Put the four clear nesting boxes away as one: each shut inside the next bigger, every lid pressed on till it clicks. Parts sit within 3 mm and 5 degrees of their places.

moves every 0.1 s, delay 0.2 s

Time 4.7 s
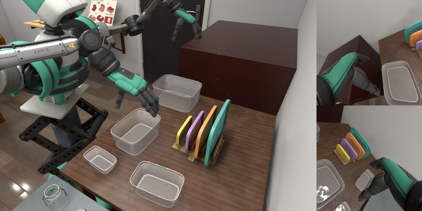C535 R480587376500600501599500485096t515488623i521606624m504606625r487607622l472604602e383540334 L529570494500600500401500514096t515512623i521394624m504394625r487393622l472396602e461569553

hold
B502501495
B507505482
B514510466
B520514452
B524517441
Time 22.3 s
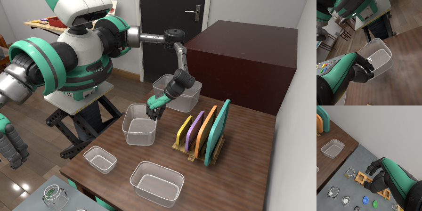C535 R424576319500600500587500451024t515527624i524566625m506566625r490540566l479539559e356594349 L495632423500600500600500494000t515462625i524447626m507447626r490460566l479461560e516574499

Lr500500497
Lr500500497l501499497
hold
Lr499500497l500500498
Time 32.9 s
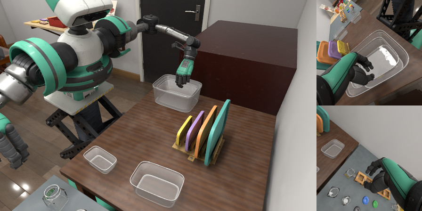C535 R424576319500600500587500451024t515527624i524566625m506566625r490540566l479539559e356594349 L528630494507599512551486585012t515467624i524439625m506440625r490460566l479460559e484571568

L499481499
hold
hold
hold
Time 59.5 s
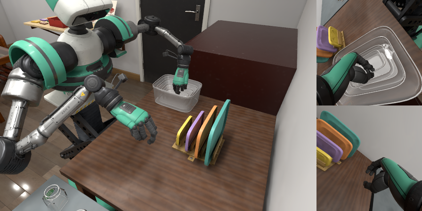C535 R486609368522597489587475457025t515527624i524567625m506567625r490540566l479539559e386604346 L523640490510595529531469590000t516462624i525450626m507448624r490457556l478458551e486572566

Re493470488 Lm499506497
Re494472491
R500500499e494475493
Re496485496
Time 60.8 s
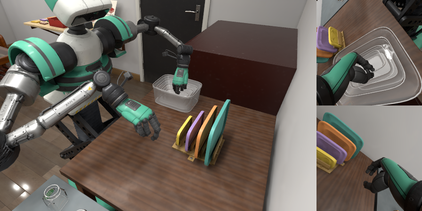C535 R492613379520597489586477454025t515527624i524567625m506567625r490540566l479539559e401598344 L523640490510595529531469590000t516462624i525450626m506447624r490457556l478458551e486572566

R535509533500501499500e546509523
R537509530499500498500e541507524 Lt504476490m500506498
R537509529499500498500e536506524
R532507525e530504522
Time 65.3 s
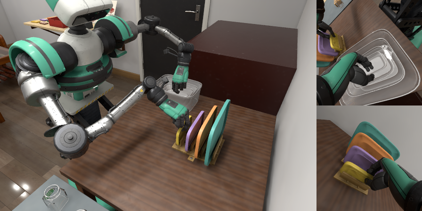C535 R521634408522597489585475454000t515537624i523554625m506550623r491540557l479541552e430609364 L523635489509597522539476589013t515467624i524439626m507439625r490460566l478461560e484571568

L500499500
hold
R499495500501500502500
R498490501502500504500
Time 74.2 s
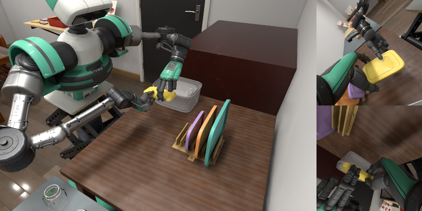C535 R489615441550493586501600508000t515538624i523551625m507552625r490543556l478542551e400596343 L506612439501600494551504586072t515496625i523409626m506409626r491460566l478461559e507581541

Lt500498500i500501500r500499499
Lt500492500i500503500m500500499r500500497l501500498
Lt500490500i500506500m500503499
Lr500500497l501500497
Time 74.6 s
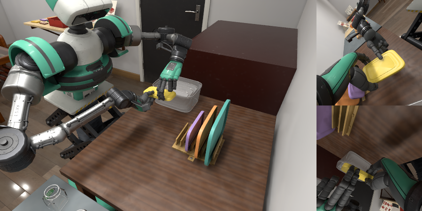C535 R489615441550493586501600508000t515538624i523551625m507552625r490543556l478542551e400596343 L506612439501600494551504586071t515496624i524409625m506410626r491460566l478461559e507581541

Lt501489500i499509500m500507499r500500497
Lt501488500m500507500l500500498
Lr499500497l500500498
Rt504519492m499495497 Ll500500498
Rt503514494i499494497m499496498 Lr500500497l500499498
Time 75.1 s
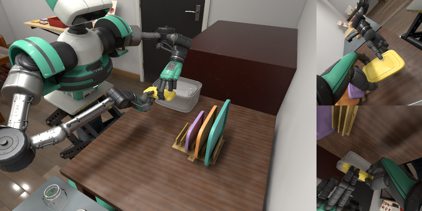C535 R489615441550493586501600508000t515538624i523551625m506552625r490543556l478542551e400596343 L506612439501600494551504586069t515495624i523410625m506412625r490460560l479460554e507581541

Rt501505498i500498499m500499499
Rt500499500i500501500m501501500 Lr500499498l500499498
Ri500502500m501502500
Rt500499500i500502500m500502501
Rt500498499i500503500m500503500 Lr500499499l500499499
Rt500494500i500507500m500507500r500499501l500499501
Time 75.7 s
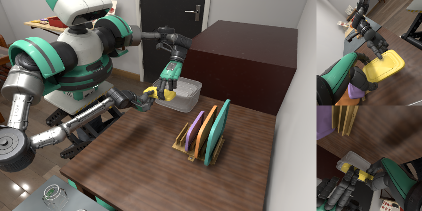C535 R489615441550493586501600508002t515536624i524552624m507554624r490543556l478542551e400596343 L506612439501600494551504586069t515495624i523410625m506412625r490460557l478459552e507581541

Rt500490501i500513501m500512501r500498504
Rt500493501l501498505 Lr499498499
Rr500499507l501499504
hold
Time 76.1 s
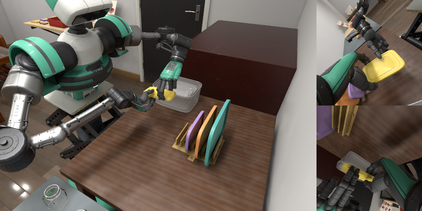C535 R489615441550493586501600508022t515528624i524564625m507565625r490541559l478540553e400596343 L506612439501600494551504586068t515495624i523410625m506412625r490458556l478458551e507581541

Ri500501500r500500504l500500502
R499500500r500500502 L501500502
R499502499r500500502l500500502 L505500510499500499500
R498504496l500500502 L510500519
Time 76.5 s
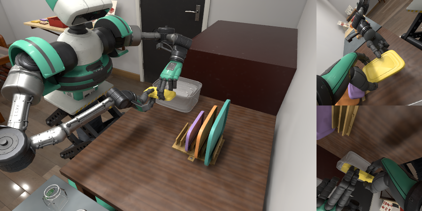C535 R489615441550493586501600508025t515527624i524566625m507567626r490540565l478540557e400596343 L506612439501600494551504586068t515495624i523410625m506412625r490457556l478458551e507581541

R492504488 L515501531499499498500
R489502480499499499500l500500501 L519502539499499497500
R495498476492495497500l501500501 L521504545499499496500
R506495477483491496500 L523506548499500496500
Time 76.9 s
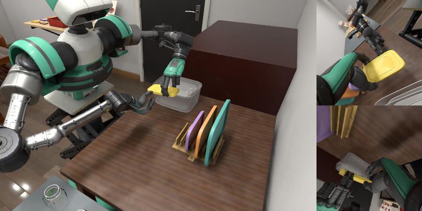C535 R486617436550493586502600507025t515527624i524567625m507567626r490540566l478540558e394595342 L512612451504600492551504586068t515495624i523410625m506412625r490457556l478458551e500578552

R517491479476488494500 L525507549499500497500
R523489482472485492500 L525507548499499497500
R525488484471484492500 L522511544499499496500
R524488485470485492500 L517515536499499495500
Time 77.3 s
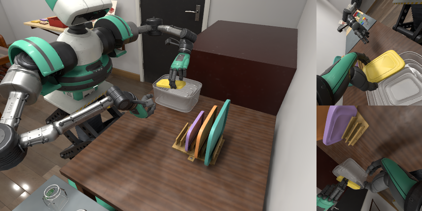C535 R491615427535518592512597477025t515527624i524567625m507567626r490540566l479540559e401589341 L522615472510599490550503586068t515495624i523410625m506412625r490457556l478458551e487571565

R524488485470485492500e537477506 L510520522498499495500
R524488485470485492500 L504522509498499495500
R524488486470485491500 L500521502499500496500
R524488487470484491500 L499516500499500497500
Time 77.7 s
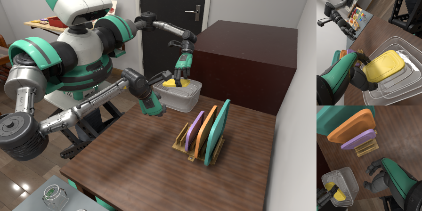C535 R501612420518553583532576444025t515527624i524567625m507567626r490540566l479540559e416581343 L528623482517598488549502587068t515495624i523410625m506412625r490457556l478458551e480567570

R523489487470485492500 L499509500499499498500
R523490487470485492500
R522491488470485491500
R522492488470485491500e518479512
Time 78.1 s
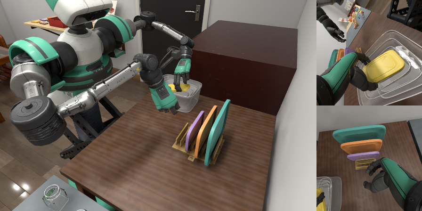C535 R511608413510582556555542428025t515527624i524567625m507567626r490540566l479540559e427572348 L528627483520597487549502587068t515495624i523410625m506412625r490457556l478458551e479567571

R522496488470485491500e515481511
R522500487471486492500e512485510
R522505487473486492500e510490509
R521510487474487492500
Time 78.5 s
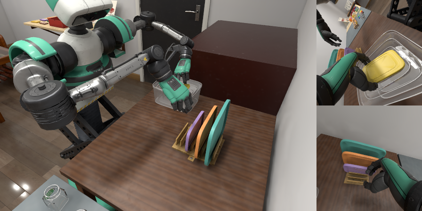C535 R520607406513597519574503433025t515527624i524567625m507567626r490540566l479540559e434564353 L528627483520597487549502587068t515495624i523410625m506412625r490457556l478458551e479567571

R518512489478488493500
R514510492483490494500
R508506495490495497500
hold
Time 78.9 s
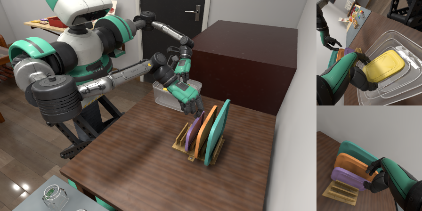C535 R529611400521597490584477451025t515527624i524567625m507567626r490540566l479540559e436563355 L528627483520597487549502587068t515495624i523410625m506412625r490457556l478458551e479567571

R500500500499500499500
hold
hold
R501516504500499500500 L501502499501502500500
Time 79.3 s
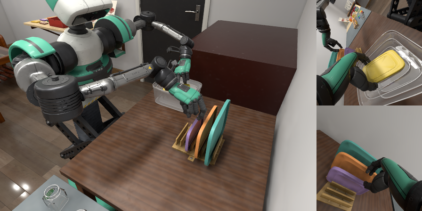C535 R529612399523596487584474453025t515527624i524567625m507567626r490540566l479540559e437563355 L528627483520597487549502587068t515495624i523410625m506412625r490457556l478458551e479567571

R503531508499499501500e508512506 L501504498501504500500
R503533507499499501500e508512506 L501506498
R501523503e504509503 L501506499
R499512501 L500505500
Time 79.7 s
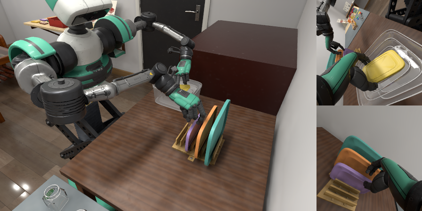C535 R530621402522597486585474454025t515527624i524567625m507567626r490540566l479540559e439567357 L528629482520597487552501586068t515495624i523410625m506412625r490457556l478458551e481568570

R499503500 L499503500
L499502500
hold
hold
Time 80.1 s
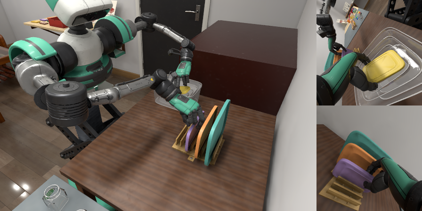C535 R530625402522596486585474454025t515527624i524567625m507567626r490540566l479540559e439569357 L528631482520597487552501586068t515495624i523410625m506412625r490457556l478458551e481568570

hold
Lt500494500i500504500m500503500
Lt501500500i500501500m500501500
Lt500501500i500499500m500499500
Lt500501500i500498500m500498500
Lt500501500i500497500m500497500
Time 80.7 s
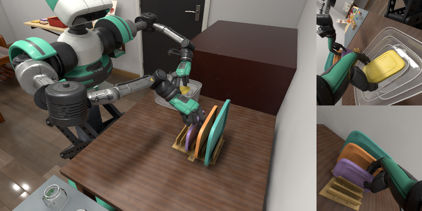C535 R530625402522596486585474454025t515527624i524567625m507567626r490540566l479540559e439569357 L528631482520597487552501586071t516497624i523410625m506412625r490457556l478458551e481568570

Lt500502500i500497500m500497500
Lt500506500i500495500m500494500r500500503l501502502
Lr500501504l501502503
Li500498500r500502507l501502506
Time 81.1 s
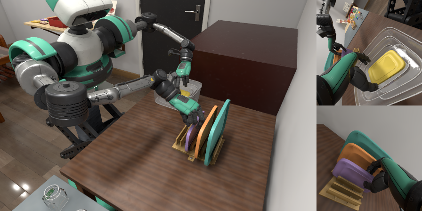C535 R530625402522596486585474454025t515527624i524567625m507567626r490540566l479540559e439569357 L528631482520597487552501586078t515500624i523405625m506407625r490457557l478459551e481568570

hold
Lr500499503l500501503
Lr500500502l500500502
Lr500500502l500500502
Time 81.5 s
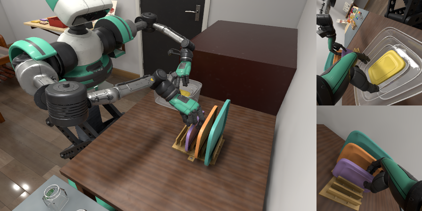C535 R530625402522596486585474454025t515527624i524567625m507567626r490540566l479540559e439569357 L528631482520597487552501586084t515503624i524403625m506404625r490459564l478461558e481568570

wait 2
Rt500505500i500495500m500494500 L496496502504500505500t500494500i500507500m500505500r500501501
L492492505507499511500t500488500i500512500m500511500
Rt500505500i500495500m500494500 L488494508508499513500t500488500i500513500m500512500
Rt500504500i500494500m500494499 L485499510508499512500t499488500i500513500m500512500
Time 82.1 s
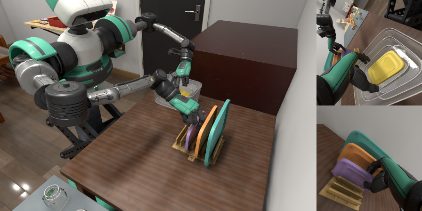C535 R530625402522596486585474454018t515530624i524563626m507562626r490540566l479540559e439569357 L526629483513599492551501586072t516497624i523410625m506409625r490460566l478461559e483569569

Rt500504500i500495500m500494500 L488504507506499508500t499489500i500513500m500512500
Rt500504500i500494500m500494500 L494506503503500504500t500489500i500512500m500512500
Rt500504500i500494500m500495500 L498504501t500490500i500505500m500505500
Rt500501500i500498500m500499500 Lt500496500i500504500m500505500
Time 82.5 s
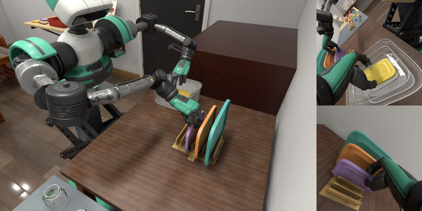C535 R530625402522596486585474454008t515534624i524558626m507556626r490540566l479540559e439569357 L521630486501600500550500587045t515485624i524425625m506423626r490460566l478461559e483570568

Rt501509497i498496498m499497498r500500499 Lt500497500
Rt502517494i498492496m499494496r500500497l500500497 Lt500499500i500501500m500501500
Rt502521491i498489495m499491495 Lt501492498i500504499m500504498r500500499l501500499
Rt502519492m499493496r500500497 L500500500t500498500i500501500m500502500r501500500l501500500
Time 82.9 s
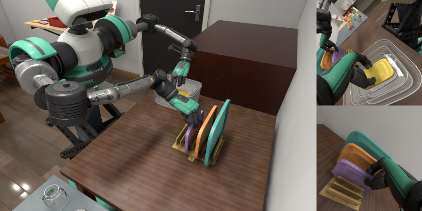C535 R530625402522597486585474454003t515536624i524556626m506552625r490540566l479540559e439569357 L521631486500600500550500586033t515478624i524431625m506430626r490460566l478461559e483570568

Rt502519492m499493496r500500497l501500498 L500503500t500493499i500503500m500504499r500500499l500500499
R500498500t502519493m500493497r500500497l501501498 L500506500t500502501i500498501m500499501r500500501l500500501
R500495500501500501500r500500497l500501498
R499490501502500504500r500500497l500500498 Li500498500
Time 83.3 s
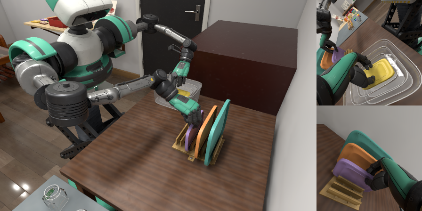C535 R530625402522597486585474454000t515537623i524554625m506551624r490540561l479540555e439569357 L521632486500600500550500586024t515472624i524433625m506433625r490460565l479461559e484570568

R497487502504500506500l500500498
R496485502505500508500i497491497r500501497l500501498
R496483502505500509500
R496481503505499509500
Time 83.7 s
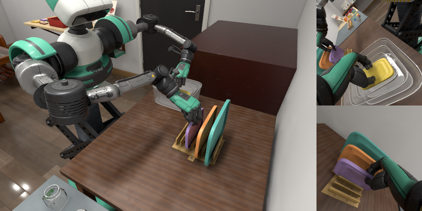C535 R529621403515598491586482453000t515538624i524553624m507551624r490540559l479540553e439566357 L521632486500600500550500586029t515475624i524431625m506431625r490460566l479461560e484570568

R496475502504499507500r499501499l500501499e500486502 L500500500
R497472502502500504500
R498481501501500502500
Ri499494497r500502499
